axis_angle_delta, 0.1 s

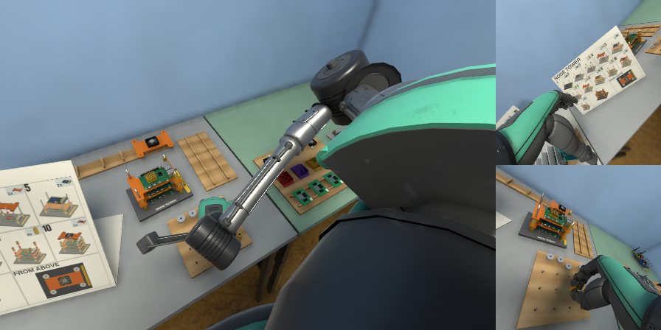R 307 -197 77, 6 -4 -100, 78 -62 7, 3, tips 15 37 124, 24 55 125, 7 56 125, -10 41 58, -22 41 52. L 383 371 314, 0 0 -100, -88 48 0, 96, tips 15 12 123, 21 -106 124, 4 -106 125, -13 -107 122, -28 -104 102. Base. Head -46 46. Camera 73 -58 594, 45 -50 -74, -72 -70 3

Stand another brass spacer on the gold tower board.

right position: 4.5 1.7 1.9; rotation: 0.00 0.00 1.00 4.0; gripper: 0.0; thumb: 0.1 0.7 -0.2; index: -0.1 -0.4 -0.1; middle: 0.0 -0.3 -0.2; ring: 0.0 0.0 0.0; little: 0.1 -0.1 0.1
left position: 0.1 0.0 0.0
base: 0.0 0.0 0.0
